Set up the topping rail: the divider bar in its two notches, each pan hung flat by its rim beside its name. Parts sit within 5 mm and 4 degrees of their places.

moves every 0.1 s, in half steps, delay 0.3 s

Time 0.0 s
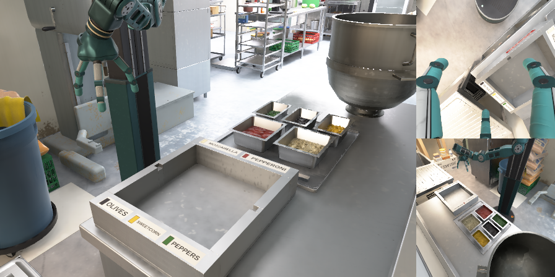C528 R434572445500600500594500467148t500416653i573542653m427542653e454527504

hold
R492498501t500506500i495497500m505497500
R481498503500500498500t500512500i490494500m510494500
R465494507i490494500m510494500
R448492510499500496500t500509500i491495500m509495500
R433492514t500506500i491495500m509495500
R420490520499500496500t500505500i491495500m509495500
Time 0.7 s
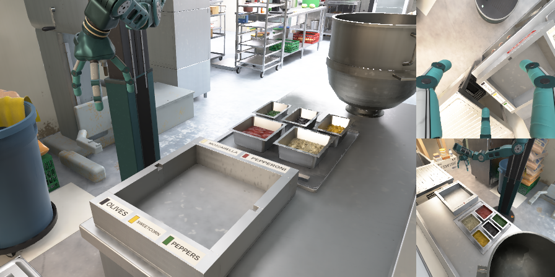C528 R432571446501600500594499467135t500424653i565538653m435538653e453527504

R416488524499500496500t500505500i491495500m509495500
R415486526t500507500i491495500m509495500
R417486530498500498500t500508500i490495500m510495500
R420486534t500508500i490494500m510494500
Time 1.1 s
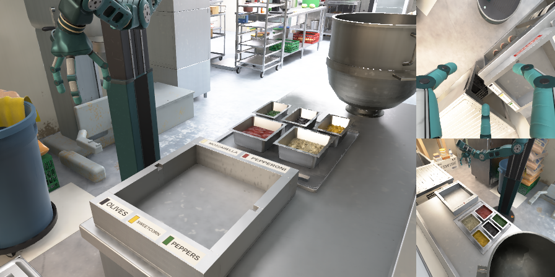C528 R416569449504600499594496467113t500433653i555532653m445532653e444529506

R426488533498500498500t500508500i490494500m510494500
R437490529t500508500i490494500m510494500
R454494523t500508500i490494500m510494500
R469496518t500508500i489494500m511494500
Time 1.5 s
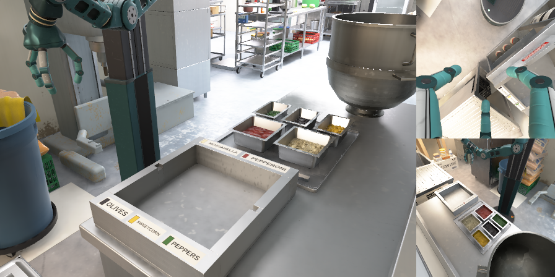C528 R398566456506600498594494467090t500442653i544525653m456525653e433530509

R482498511t500511500i489494500m511494500
Rt500512500i495497500m505497500
Rt500512500i495497500m505497500
R500498500t500513500
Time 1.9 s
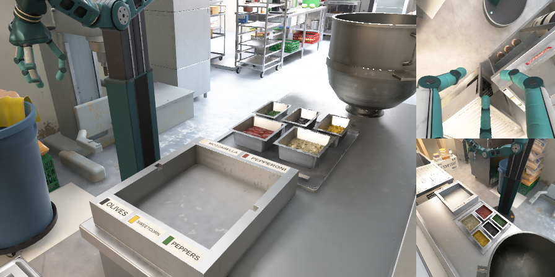C528 R388565460507600498594493467065t500452653i532519653m468519653e426530512

Rt500505498i491495497m509495497
Rt500501500i499499500m501499500
Rt500502500 B500500503
Ri503502501m497502501 B501500509
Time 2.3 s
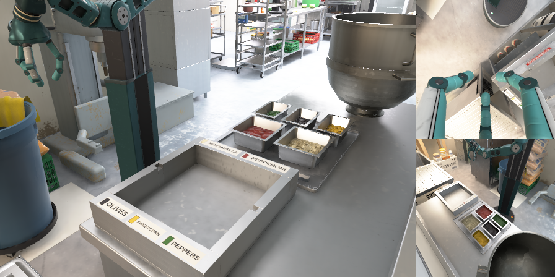C528 R388565460506600498594493467046t500467653i526515653m474515653e426531512

B502500517
B502500525
R504500501t500501500 B503500534
R504500501 B504500541
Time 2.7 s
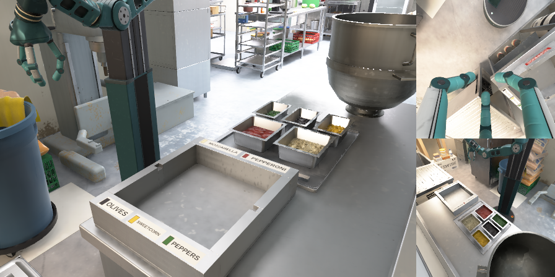C528 R390565460507600498595493469043t500469653i525515653m475515653e427530512

B505500547
B505500554
R502500500 B505500560
B506500565
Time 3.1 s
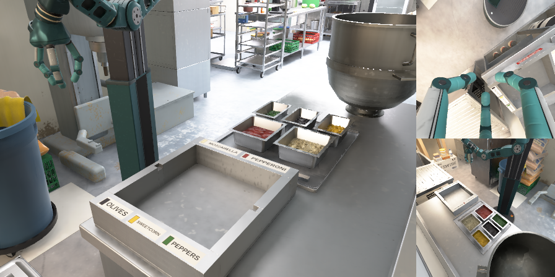C528 R407565455507600499598493479042t500470653i526515653m474515653e436531511

B507500569
B507500574
B507501577
R502498500 B508501580
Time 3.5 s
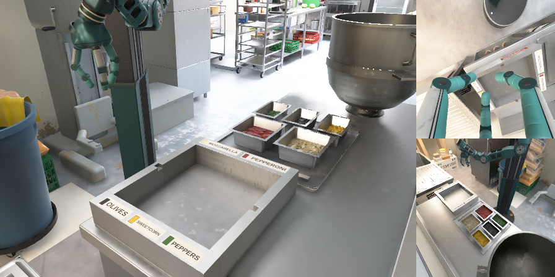C528 R435565450507600500600493498042t500471653i526515653m474515653e453531511

B508501581
B508501582
R500500502 B508501582
B508501582
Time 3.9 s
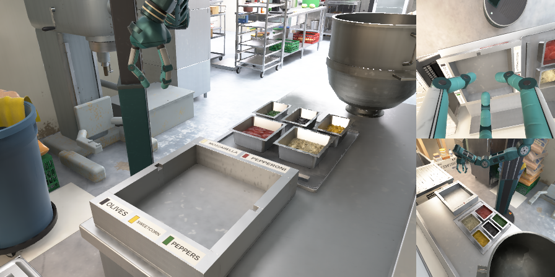C528 R472565452507600502597493521042t500471653i526515653m474515653e475531515

B507501580
B507501577
B507501573
B507501570
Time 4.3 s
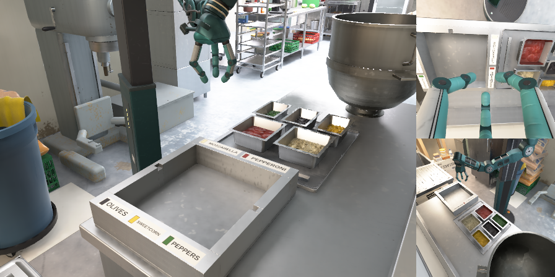C528 R510565465506600503589493545042t500471653i526515653m474515653e496531526

B506501565
B505501559
R498500500 B505501553
B505501548
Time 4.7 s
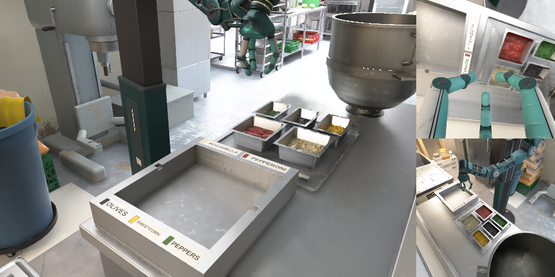C528 R539565483505600504577493564042t500471653i526515653m474515653e512531540

B504500540
B503500533
R498500498 B502500526
B501500518
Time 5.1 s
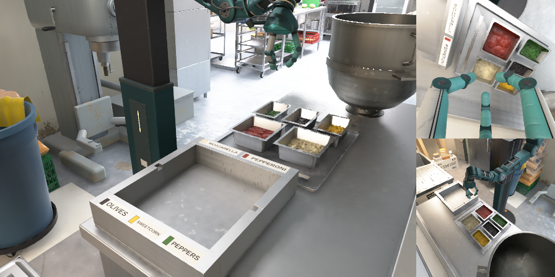C528 R557565499504600505566493575042t500471653i526515653m474515653e522531552

R496498497 B501500510
B497500503
B485500500
B470500500
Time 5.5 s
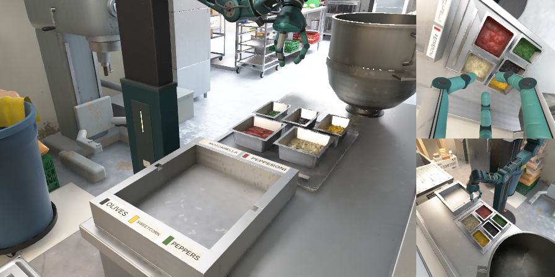C528 R564565507504600505560493580042t500471653i526515653m474515653e526531559

B457500502
B450500502
B451500502
B459500502
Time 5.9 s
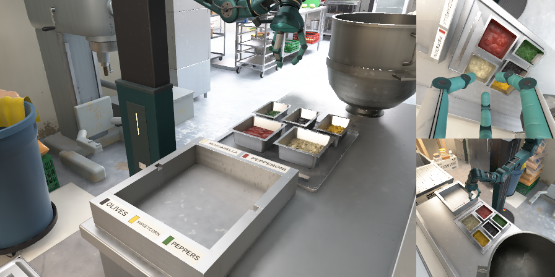C528 R560565502504600505560494580042t500471653i526515653m474515653e522531554

B472500501
B488500501
R510500514
hold
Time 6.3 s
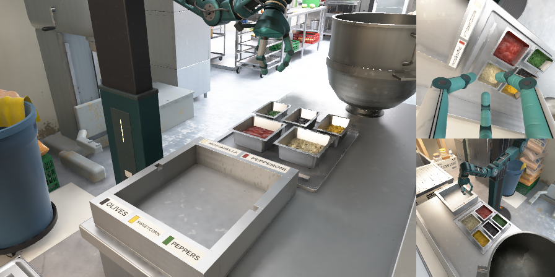C528 R545565483505600506560492580042t500471653i526515653m474515653e510531537

hold
hold
hold
hold
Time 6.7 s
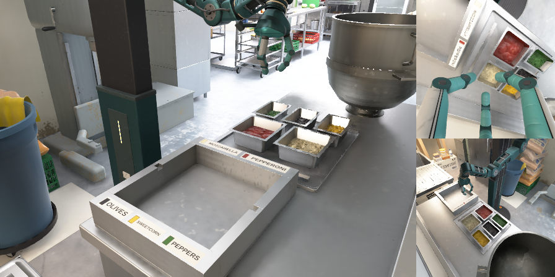C528 R547565485504600505560494580042t500471653i526515653m474515653e508531535

hold
hold
hold
hold
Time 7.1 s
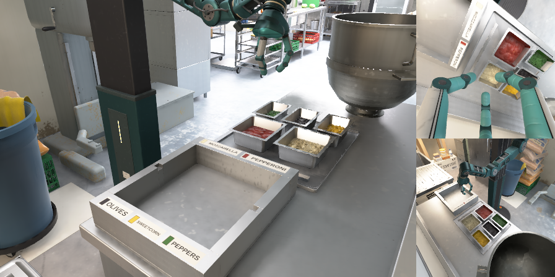C528 R546565483504600506560493580042t500471653i526515653m474515653e508531535

R496506497
R498516498e500516500
R500526500e500526500
R502534502e500534500
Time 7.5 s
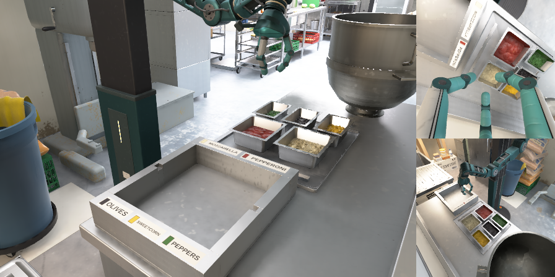C528 R546565484504600505560493580042t500471653i526515653m474515653e508531535

R502542502e500540500
R500548500e500546502
R498546500e500544500
R498542500e500540500
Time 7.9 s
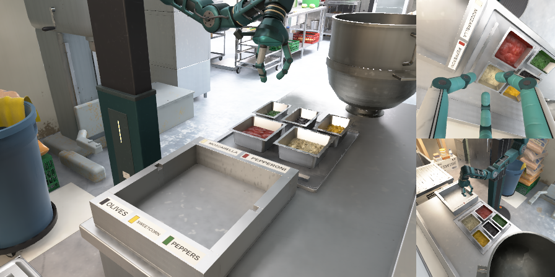C528 R546572484504600505560493580042t500471653i526515653m474515653e508536535

R500536500e500536500
R500534500e500536500
R500536500e500538500
R500540500e500540500
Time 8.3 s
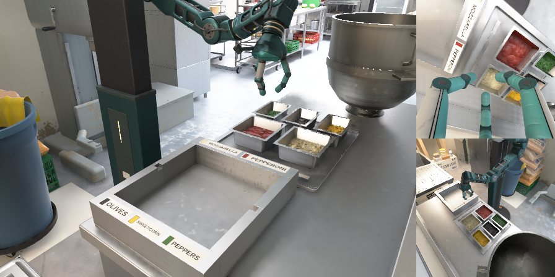C528 R546582484504600506560493580042t500471653i526515653m474515653e508545536

R500540500e500540500
R500540500e500540500
R500536500e500538500
R500538500e500540500
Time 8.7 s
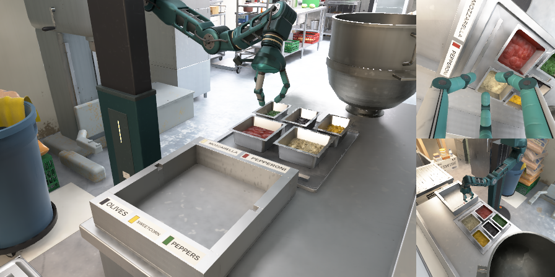C528 R546590484504600506560493580042t500471653i526515653m474515653e508554535

R500540500e500542500
R500542500e500544500
R500542500e500544500
R500544502e500544500
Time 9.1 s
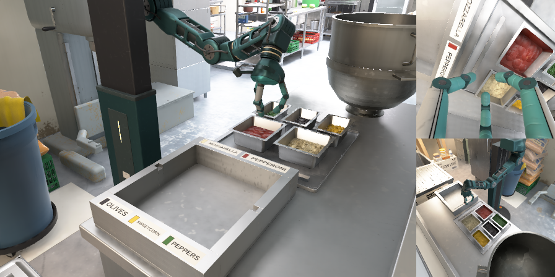C528 R546599484504600505560493580042t500471653i526515653m474515653e508563535

R500542502e500542500
R500540500e500542500
R498538500e500540498
R498532500e500536498
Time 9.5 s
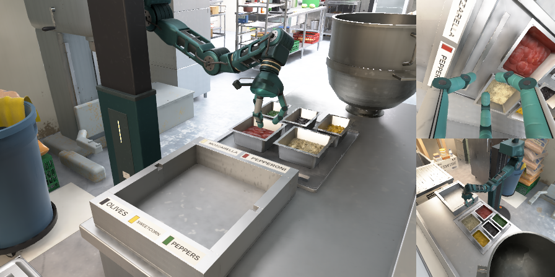C528 R546609484504600506560493580042t500471653i526515653m474515653e508572535

R500524500e502528498
R500512500
hold
hold
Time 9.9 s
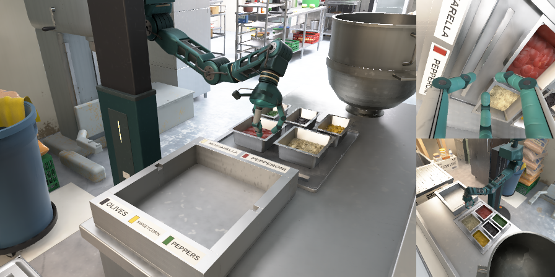C528 R546616484504600506560493580042t500471653i526515653m474515653e508581535

hold
hold
R500514500
R500530500
R500548500
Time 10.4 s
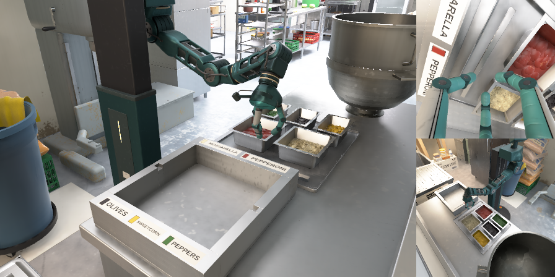C528 R546617484504600505560493580042t500471653i526515653m474515653e508583535

R502560500
R500570500
R500572500
R500562500
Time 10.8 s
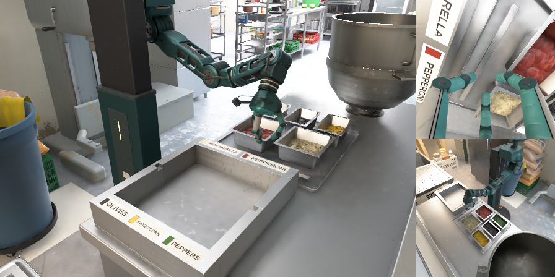C528 R546623484504600506560493580042t500471653i526515653m474515653e507586536

R500548500
R500534500
R500522500
R500510500
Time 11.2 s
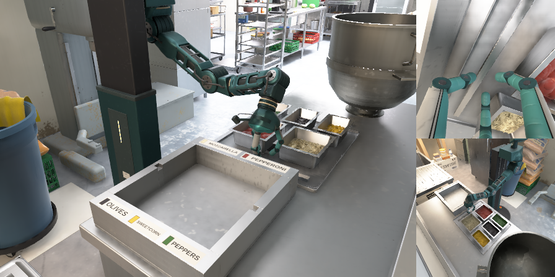C528 R546638483504600506560493580042t500471653i526515653m474515653e506590537

hold
R500502500
hold
hold
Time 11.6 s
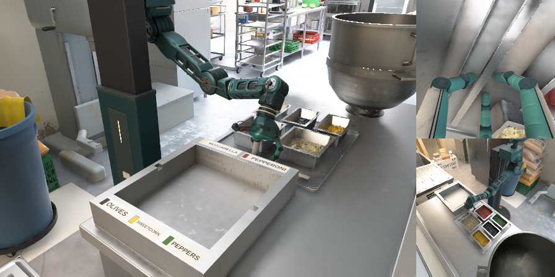C528 R546643483504600506560493580042t500471653i526515653m474515653e505592538

hold
R498502500t500506500i495497500m505497500
R498506500t500511500i490494500m510494500
Rt500512500i489494500m511494500
R500504500t500504499i495497498m505497498
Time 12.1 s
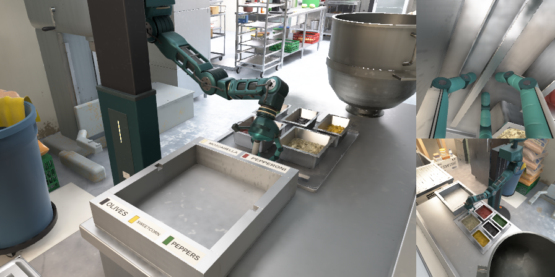C528 R546644483504600505560493580042t500471653i526515653m474515653e505592538

Rt500504497i493496496m507496496
Rt500508495i489494493m511494493
hold
Rt500511496i490494495m510494495
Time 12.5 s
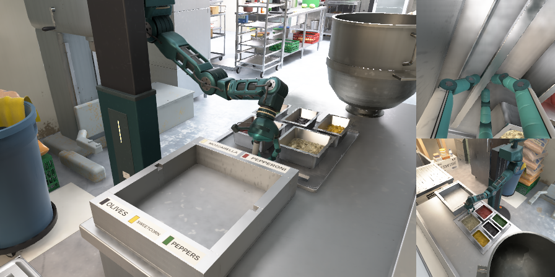C528 R546644483504600505560493580025t500479653i518510653m482510653e505592538

R500500500
R500492500
R500482500
R500466500
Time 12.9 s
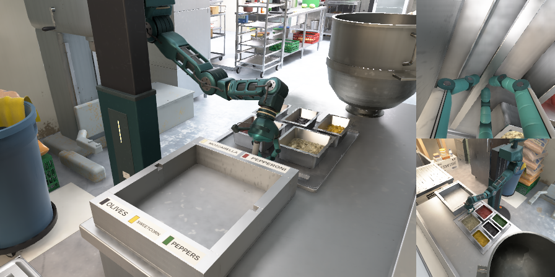C528 R546645483504600505560493580019t500478652i513508650m487508650e505592538

R498450500
R498432500
R496422497
R484420485498500502500
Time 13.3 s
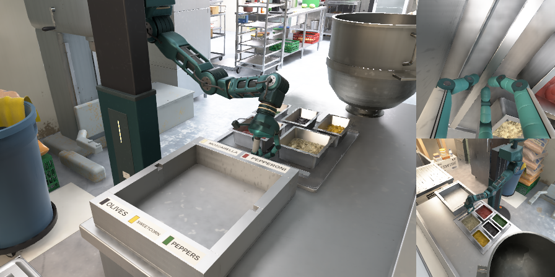C528 R546640483504600506560493580017t500477653i512507649m488507649e505592538

R468424471495500503500
R448442456493500505500
R437464446493500507500
R439482446493500507500
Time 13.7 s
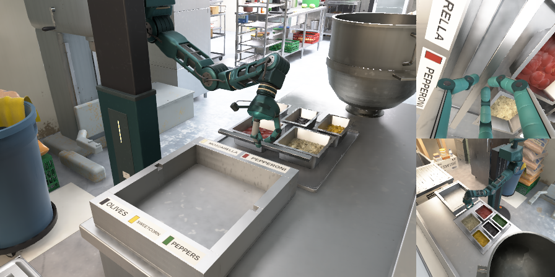C528 R544623481503600504560495580017t500477653i512507649m488507649e506587536

R448490454493500505500
R461496466493500505500
R473498478
R485500490498500502500
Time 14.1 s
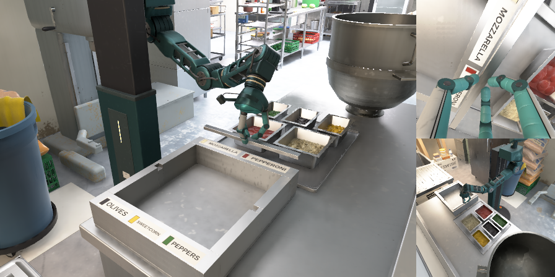C528 R531616470499600499560501580017t500477653i512507649m488507649e502585530

hold
hold
hold
B496500500
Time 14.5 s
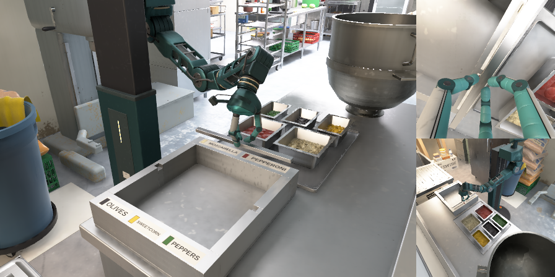C528 R526616465497600496560505580017t500477653i512507649m488507649e499586528

B486500500
B473500500
B460500500
B449500500
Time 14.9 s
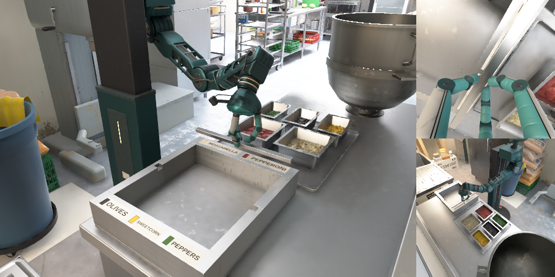C528 R525616465497600496560505580017t500477653i512507649m488507649e499586527

B442500500
B441500500
B443500499
B450500499
